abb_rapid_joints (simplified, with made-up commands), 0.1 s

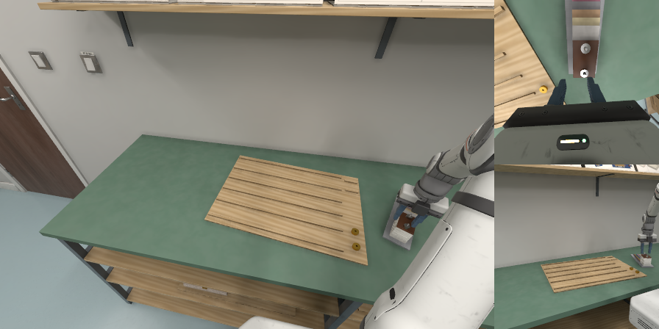R joints 30 28 105 0 47 -7, 511 -260 112, 0 0 -100, -39 -92 0, 41. Torso joints 507. Base. Camera 7 166 698, 75 15 -65, 19 -98 0
MoveAbsJ [30.0,28.4,104.7,0.2,46.6,-7.5], v10, fine, tool0;
g_MoveTo 40.8;
Set_torso [507.1];
Set_base [0.0,0.0,0.0];

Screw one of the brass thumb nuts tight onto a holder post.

MoveAbsJ [25.5,26.3,109.9,0.2,43.6,-11.5], v300, fine, tool0;
